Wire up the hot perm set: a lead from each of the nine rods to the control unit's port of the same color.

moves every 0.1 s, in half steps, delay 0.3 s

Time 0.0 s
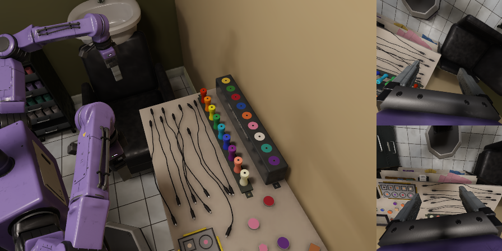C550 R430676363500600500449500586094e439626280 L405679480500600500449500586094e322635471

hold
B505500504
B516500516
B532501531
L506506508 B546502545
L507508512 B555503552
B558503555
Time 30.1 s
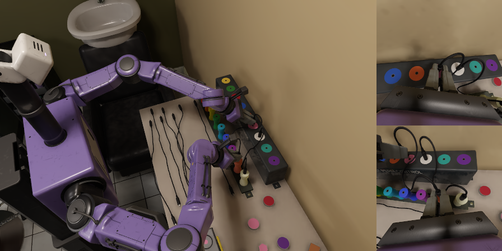C550 R525722394560571537552500415011e481658295 L544716432571570503502503400011e428662461

R508548500496500507500 L508554502499500510500
R510556501495500511500 L509566505498500514500
R513562499492500512500 L510568507
R513562499 L512568508500498515500
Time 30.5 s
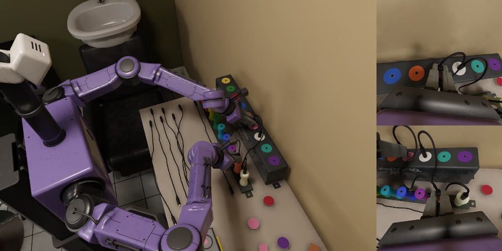C550 R525724394560571537552500415011e482659295 L544718432571571504502504400011e429663460

R513562499
hold
R513550499 L513560506
R510538501495502511500 L509548505499500510500
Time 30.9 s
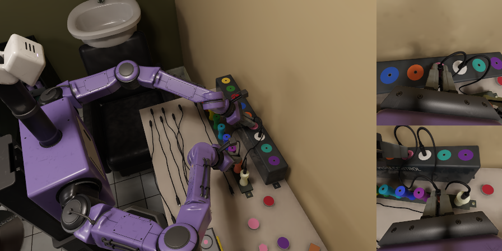C550 R525726394560571537552500415011e482660297 L544720432571571504502503400011e430666458

R506524500498502508500 L505532504500500506500
R502508501499502502500 L503516503501500502500
R500494500500500500500 L499502502500498500500
R498492499501500498500 L499498502
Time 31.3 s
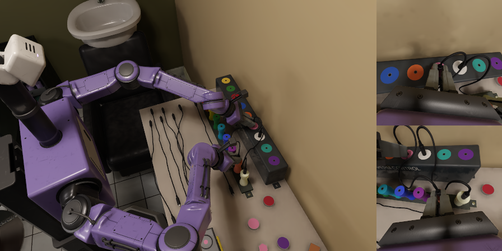C550 R525726394560571537552500415011e482660297 L544720432571570504502503400011e430666459

hold
hold
hold
hold
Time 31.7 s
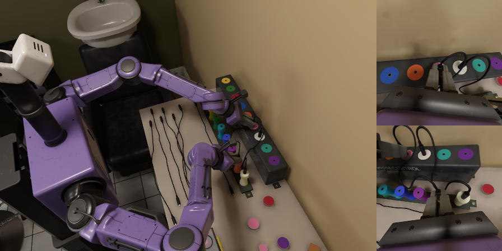C550 R525726394560571537552500415011e482660295 L544720432571570504502503400011e429664461

hold
R500494500501500498517 L499500502501500498517
L499502502
hold
R496502499 L496498501
R490492493 L480478498
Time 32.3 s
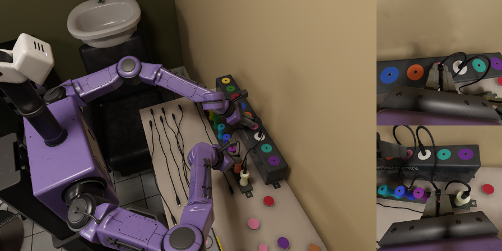C550 R525726395560571537552500415019e482660295 L544720432571570504502503400013e429664461

R477476487 L457454498
R462460479e482496466 L428428497
R453448475 L406410495
R452446472 L402406494
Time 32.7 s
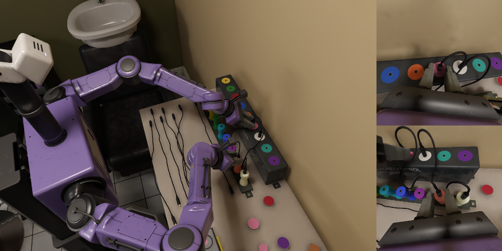C550 R524725394561570537552500415028e481659295 L543719432571570504502503400028e428663462

R458450474 L410414494
R472468482 L439442495501500502500
L466468497
hold
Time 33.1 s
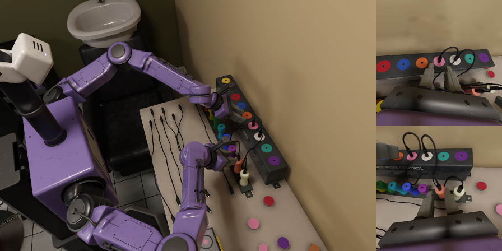C550 R518718391561570537552500415028e478658289 L531707431572569504502503400028e421651471

R500500500
hold
hold
R489492495486490504513 L471486507507508510539
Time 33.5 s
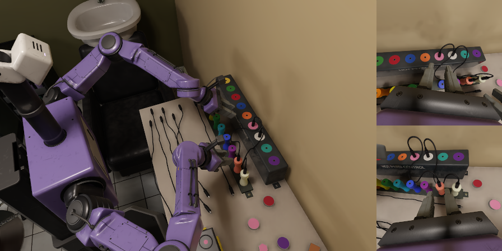C550 R515714388561570537552500415028e476657286 L523699431571570504502504400028e416645474

R481486486473482509500 L446476516516518523500
R471482477456470515500 L418472533527528537500
R464486471447464518500 L403478550533534546500
R466502466440460521500 L396492567537538552500
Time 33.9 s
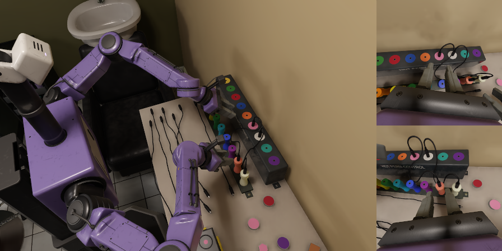C550 R514714388560571536553499415041e476657286 L523699431570571505502505400046e416645474

R473520463438458522500 L399504580539540554500
R485536465436456522500 L404516590538540556500
R493544467436456522500 L410526593538540556500
R498548470436456522500 L414534599538540556500
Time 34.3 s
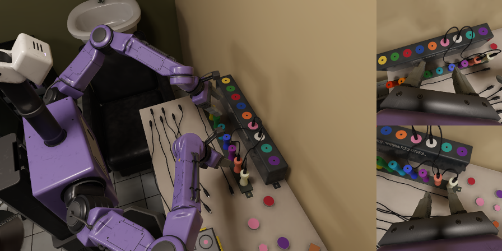C550 R510712384548584526567484428041e475651288 L509695437555583507483519403067e409638478

R501548473436456522500 L420542600538540556500
R505548476436456522500 L426550602540540557500
R508548477436458522500 L432556602540540557500
R510548480436458522500 L441564600541540555500
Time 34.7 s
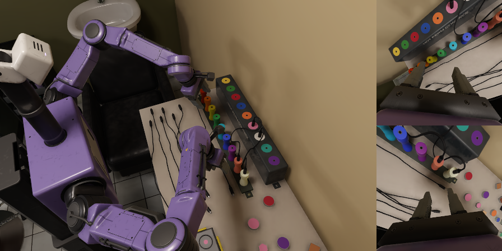C550 R508719378533594502586471457041e478644299 L494699453529594518453530417067e403633479

R512546480436458522500 L448568598541540555500
R513544483436456520500 L457576596541540555500
R514542485438456520500 L465582590541540555500
R518540488438456520500 L473588584541540555500
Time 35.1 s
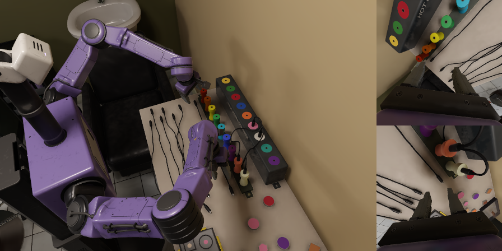C550 R509726375525594478595471485041e480641311 L484707466509594532431529434067e404633478

R519540491438458520500 L481592576539538552500
R519540493445462518500 L492598566535534547500
R519540497454468516500 L501600556529528539500
R517536499468478510500 L509592542520520526500
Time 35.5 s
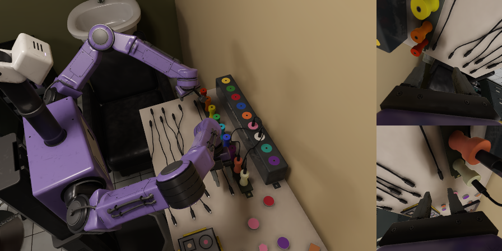C550 R511732372523585453597482516041e481641329 L478719481491585551412517456067e411635473

R515530500 L513578527
R508520500 L513554514
R504512501 L509532507
R502506501
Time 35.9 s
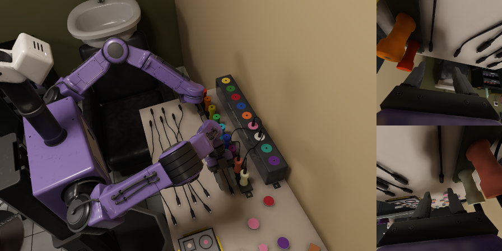C550 R514739372526572436593498536041e481646345 L477735491482572567404501473067e421645467

hold
hold
hold
R500510500 L499510502
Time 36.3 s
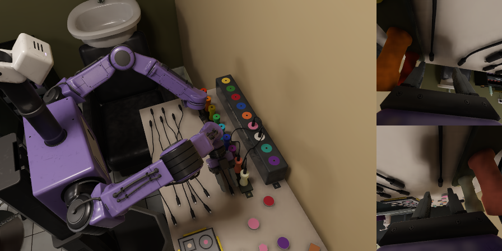C550 R515741372527570434592500539041e481648347 L479741492482571569403500475067e424651466

R498520499 L499518502500498500500
R498528499 L499526502
R500530500 L500528500
R500526500 L500526500
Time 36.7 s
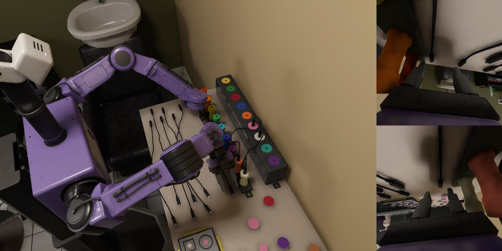C550 R516742372527570434592500538041e481648347 L479742492482571569403500475067e424652466

R500520500 L498522499
R500514500
hold
R503506503
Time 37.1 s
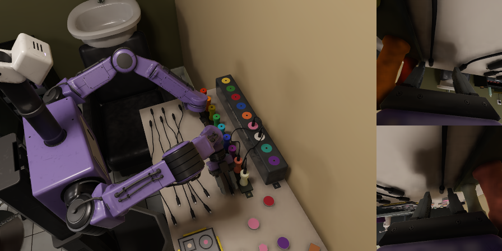C550 R515746372527570434592500538041e481651348 L479745493482570569403501474067e425654466

hold
hold
hold
hold
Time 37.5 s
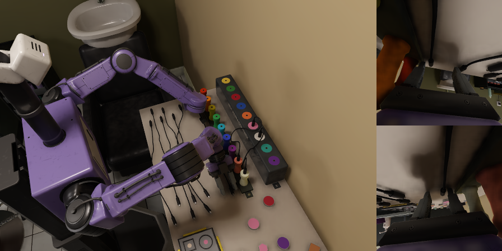C550 R515748371528570435592500539041e482653348 L479745493483570570404503474067e425655466

R505502504
R507502504
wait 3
R503502503500500500460
hold
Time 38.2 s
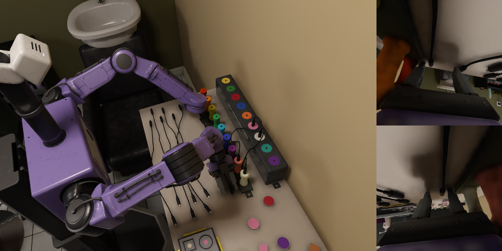C550 R515748372528570435592500539041e482653349 L479745493483570570404503474067e425655466

hold
hold
hold
hold
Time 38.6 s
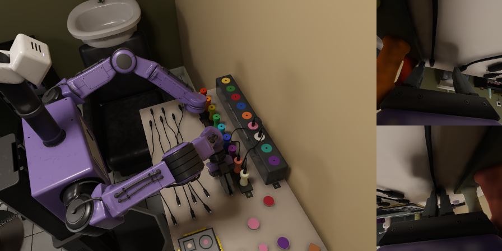C550 R515748372528570435592499539011e482653349 L479745493483570570404503474067e425655466

L500518500496502507463
hold
hold
hold
L499500502
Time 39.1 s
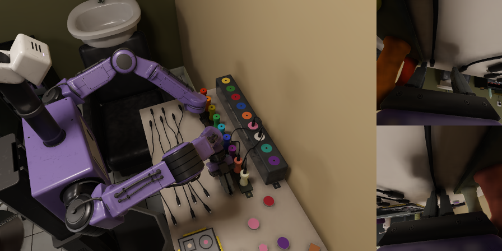C550 R515748372528570435592500538011e482653349 L479747492483570569403502474043e425655466

hold
L499494502
L500484500
L500474500
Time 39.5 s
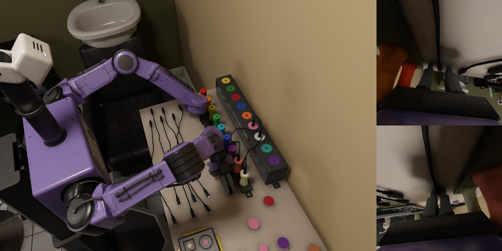C550 R516748372528570435592500538011e482653348 L479748492482570569403500474030e425656466

L500466500
L500468500
L500478500
hold
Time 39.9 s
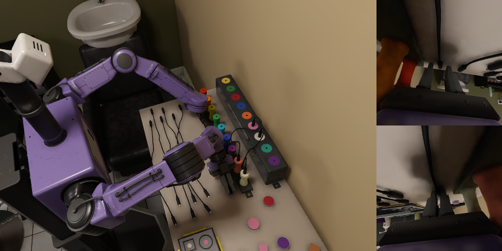C550 R516748372527570435592500538011e482653349 L479745493482570569403500474030e425655466

hold
hold
L495500496500494500511
L490502493500488500500
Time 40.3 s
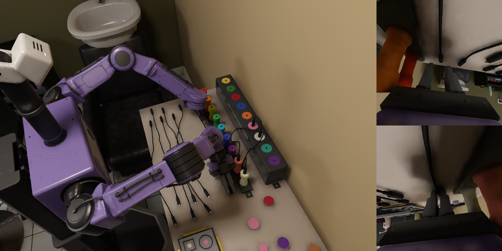C550 R516748372528570435592500538011e482653349 L479742493482570569403500474030e424652466

L490502493
hold
hold
hold
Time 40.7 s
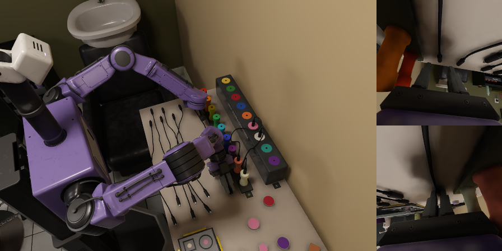C550 R516748372528570434592500538011e482653349 L478742492479570568404500471041e424652466

hold
L500510500
L500520500
L500526500500502500500
L500528500
L500524500
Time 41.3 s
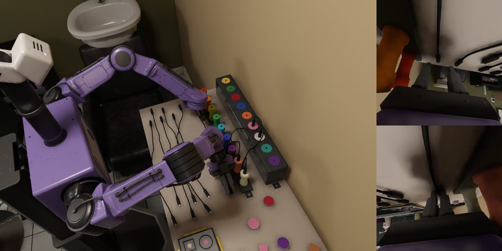C550 R516748372528570435592500539011e482653349 L478742492478570568405500469041e424652466

L500522500
hold
hold
hold
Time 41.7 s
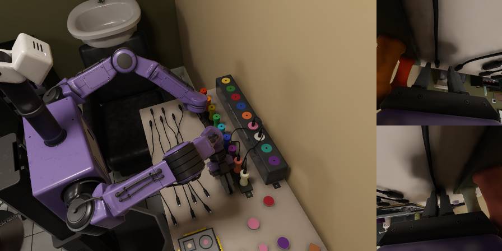C550 R516748372528570434592500538011e482653349 L477746492479570568405500470041e425655466

hold
L500500500500500500460
hold
hold
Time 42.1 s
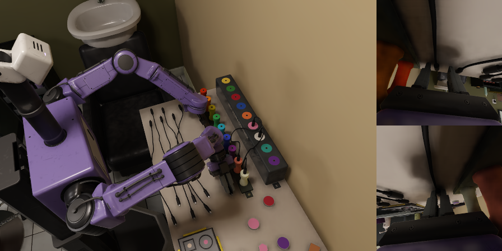C550 R516748372528570435592500538011e482653349 L478748492479570568405500470041e425656466

hold
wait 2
R498474501504502499500 L499472498497496497500
R493446504511508497500 L499442496493492490500
R489418509527520491500 L501412488482482476500
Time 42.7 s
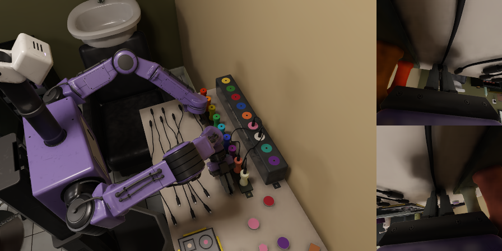C550 R516748372528570435592500538011e482653349 L477747492479570568405500470011e425656466

R486406515544530485500 L506400479473472463500
R487402525557538483500 L516396473465466453500
R491402533562542480500 L527398470463462448500
R495404542564544480500 L540402468461460448500
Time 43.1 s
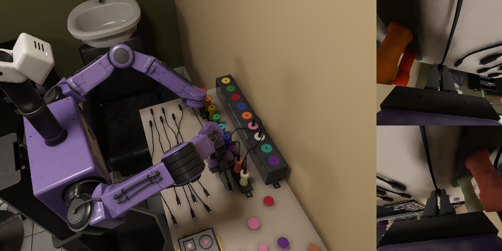C550 R515738373526577441595492531011e481645341 L478737490481577561407507463011e420647470

R499406549564544480500 L549406466461460448500
R500408558564544480500 L558408462461460448500e455480533
R505412564564544480500 L565412460461460446500
R509416571564544480500 L572418456461460446500
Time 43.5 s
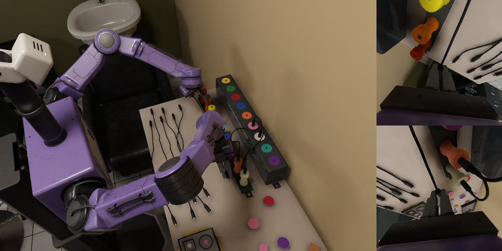C550 R513725378524589461597477507011e481639329 L482723486492590544419520445011e412641477

R512420578564544478500 L581424454461460446500
R514424585564544478500 L588430454461462446500
R516432592564542478500 L594438452461462446500
R518442599564542480500 L599446451461460446500
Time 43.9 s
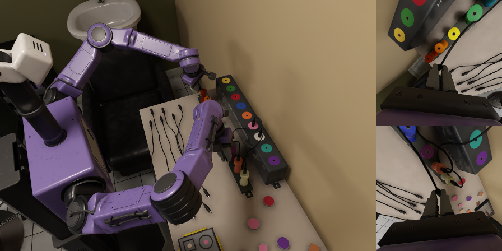C550 R514710390528595490591470471011e479638316 L494708479515596522444527422011e405639483

R519456603564542478500 L603456450461460446500
R518476607566544479500 L608470449461460446500
R516500606566544479500 L610486450461462446500
R511534594564542480500e524548532 L611510452461462446500
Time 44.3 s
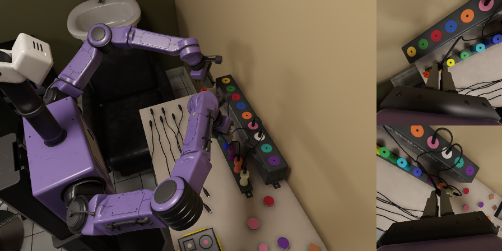C550 R517700405540591514577475441011e480639315 L509699471539591509470522407011e405642484

R503564578559538481500 L606534455464464449500
R496592553546528486500 L589566463473474461500
R488602530 L568588471484484475500
R486596513514508496500 L544592483493494488500
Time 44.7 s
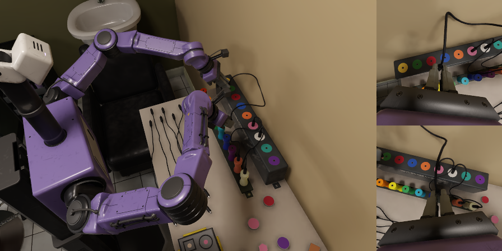C550 R519701418553579530560489421011e482643318 L524698465560580503492509401011e409647483

R484580504 L525582490
R489554501 L512558495
hold
R496514499 L501516498
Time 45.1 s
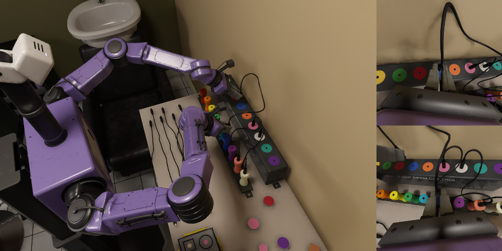C550 R518716423560571536552500415011e486652323 L535710461570571502502500400011e415656481

hold
hold
hold
hold
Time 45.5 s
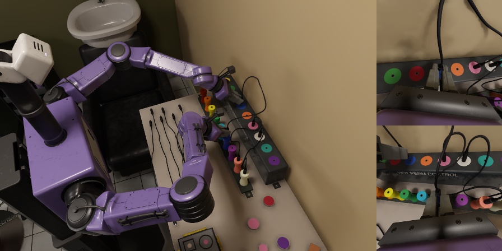C550 R517721423560571536552500414011e487655324 L536716461571571502502500400011e417659480

hold
hold
R497498497
hold
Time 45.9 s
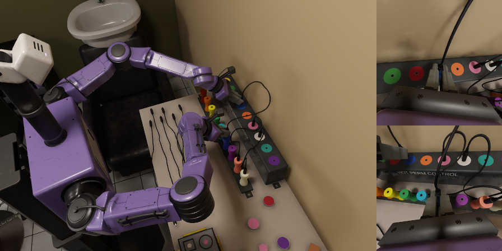C550 R517721423560571536552500414011e487655324 L536716460571571502502500400011e417660480

hold
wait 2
R498506499 L498502499498500501500
R496514499 L498506499496500501500
R496524499 L499518502495500503500
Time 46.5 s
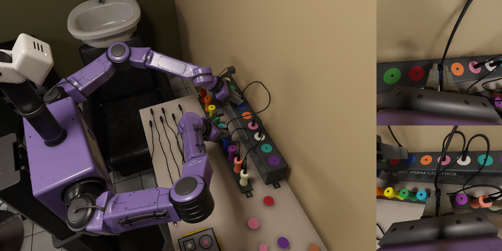C550 R516721423560571536552500414011e487655324 L536716460571571502502500400011e417660480

R500532500499500502500 L501528502
R504540501496500505500 L505542504498500506500
R508548502495498509500 L505552505497500510500
R510556503493498510500 L509566507498500514500
